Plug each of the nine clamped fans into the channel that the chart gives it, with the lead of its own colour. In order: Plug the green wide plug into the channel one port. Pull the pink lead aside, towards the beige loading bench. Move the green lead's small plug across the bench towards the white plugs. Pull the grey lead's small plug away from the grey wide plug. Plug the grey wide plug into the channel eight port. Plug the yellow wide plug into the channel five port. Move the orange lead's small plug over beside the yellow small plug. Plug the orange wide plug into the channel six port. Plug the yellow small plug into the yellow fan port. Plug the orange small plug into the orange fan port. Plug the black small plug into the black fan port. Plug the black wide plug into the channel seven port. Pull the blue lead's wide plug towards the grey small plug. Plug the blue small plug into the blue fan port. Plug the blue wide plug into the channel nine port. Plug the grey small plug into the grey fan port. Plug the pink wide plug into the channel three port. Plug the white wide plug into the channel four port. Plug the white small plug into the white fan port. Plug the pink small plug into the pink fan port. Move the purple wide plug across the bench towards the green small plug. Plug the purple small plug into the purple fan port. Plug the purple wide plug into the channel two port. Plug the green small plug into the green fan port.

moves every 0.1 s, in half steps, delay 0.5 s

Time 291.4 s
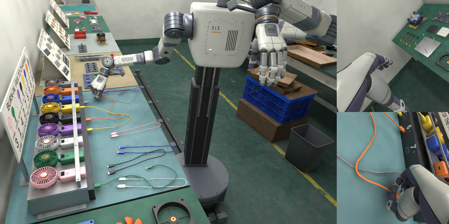C533 R408696586477597506475500403000t517538606i520549607m507543566r490540558l478540553e501633613 L573574421500600500496500600096t515512623i521394624m504394625r487393622l472396602e644554476

R500474500e503496503
R500488500
hold
hold
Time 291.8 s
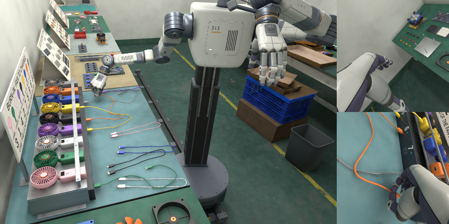C533 R408693586477597506475500403000t517538606i520549607m507545564r490542557l478541552e501632614 L573574421500600500496500600096t515512623i521394624m504394625r487393622l472396602e644554476

hold
hold
R501488498499486506500
R504474495501474513500
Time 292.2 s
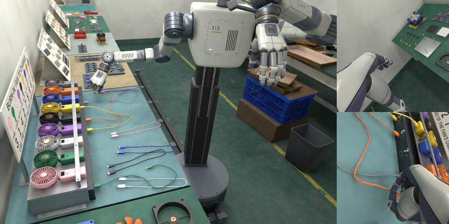C533 R408689586477597506475500403000t517538606i520549607m507545564r490542557l478541552e501631615 L573574421500600500496500600096t515512623i521394624m504394625r487393622l472396602e644554476

R505464493501466518500
R506464492501466518500
R500466489501466518500t501504498
R498468484501466518500
R488466467501472513500
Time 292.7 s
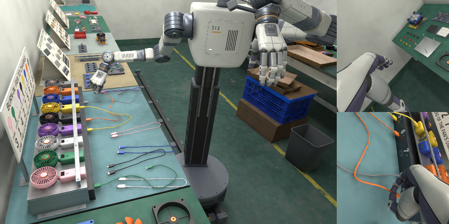C533 R408688586476597505478500403000t517538606i520549607m507545564r490542557l478541552e501631615 L573574421500600500496500600096t515512623i521394624m504394625r487393622l472396602e645554476

R479462447500480509500
R461468430500490504500
R450478426
R447496442
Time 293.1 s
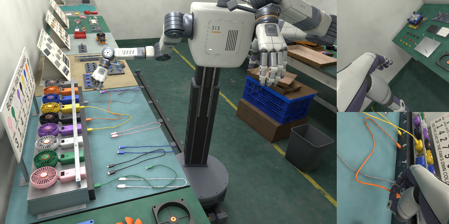C533 R408681584463593499500499400000t517538606i520549607m507545564r490542557l478541552e502629617 L573574421500600500496500600096t515512623i521394624m504394625r487393622l472396602e645554476

R454506465
R475510487t501505498i501496497
R491504496
hold
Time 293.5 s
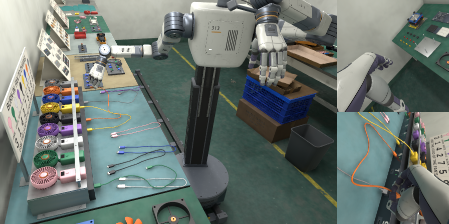C533 R404674576457590494515500401000t517538606i520549607m507545564r490542557l478541552e497628616 L573574421500600500496500600096t515512623i521394624m504394625r487393622l472396602e644554476

hold
hold
R497500501493500497500
R496500500484502491500
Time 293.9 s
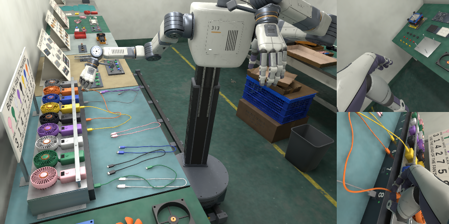C533 R395675567457590494515500401000t517538606i520549607m507545564r490542557l478541552e487629612 L573574421500600500496500600096t515512623i521394624m504394625r487393622l472396602e645554476

R496500500479502489500
R496500500479502489500
R497500501473500488500
R497498501464500487500
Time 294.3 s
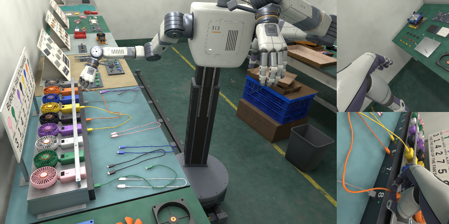C533 R395675567457590494515500401000t518539606i520549607m507545564r490542557l478541552e487629612 L573574421500600500496500600096t515512623i521394624m504394625r487393622l472396602e644554476

R499500502461500485500
R499500502460500487500
R499502502460500487500
R499502502458500486500
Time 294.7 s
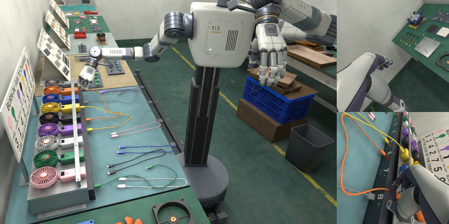C533 R395675567463591484513488402000t518539606i520549607m507545564r490542557l478541552e486630610 L573574421500600500496500600096t515512623i521394624m504394625r487393622l472396602e645554476

R498502504459500484500
R498502504461500485500
R499502502460500487500
R499502502460500487500
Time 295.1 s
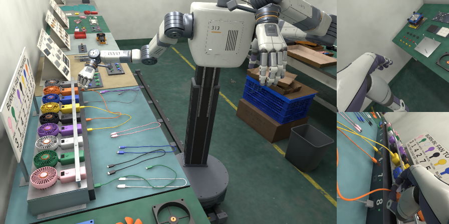C533 R395674566471588462511463408000t518539606i520549607m507545564r490542557l478541552e482632606 L573574421500600500496500600096t515512623i521394624m504394625r487393622l472396602e645554476

R499502502461500485500
R499502502463500486500
R500502500474500491500
Ri501495497
